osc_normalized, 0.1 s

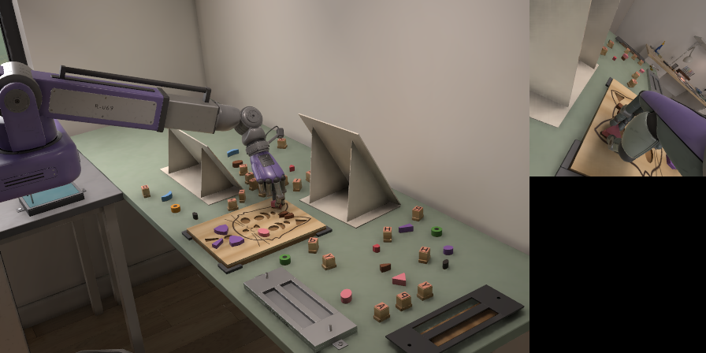R 627 -169 41, 2 -1 -100, -4 -100 1, 14, tips 15 32 122, 23 60 122, 6 62 123, -8 29 64, -17 31 57. Base. Camera -75 -1682 883, 37 83 -42, 89 -44 -9

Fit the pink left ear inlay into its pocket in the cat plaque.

[0.000, -0.002, -0.010, -0.001, 0.001, -0.014, 0.99, 0.000, 0.000, 0.000, 0.000, 0.000, 0.000, 0.000, 0.000, 0.000, 0.000, 0.000, 0.000, 0.000, 0.000, 0.000, 0.000, 0.000, 0.000]
